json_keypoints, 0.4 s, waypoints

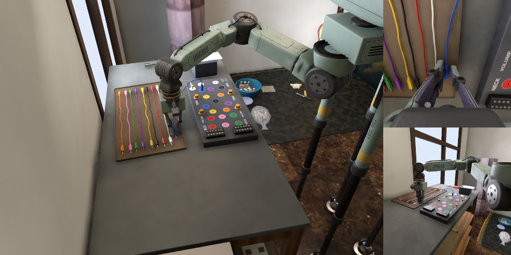R 737 -92 27, 1 0 -100, -100 -5 -1, 15. Base. Camera 784 778 728, -10 -77 -63, -98 17 -5
{"arm": {"points": [736.5, -92.0, 146.8, 754.7, -90.8, 26.9, 719.6, -92.5, 26.7]}, "base": [0.0, 0.0, 0.000]}

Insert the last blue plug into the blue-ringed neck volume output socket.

{"arm": {"points": [737.3, -92.2, 139.7, 752.7, -91.2, 19.7, 722.6, -92.7, 19.7]}, "base": [-0.1, -0.1, 0.000]}
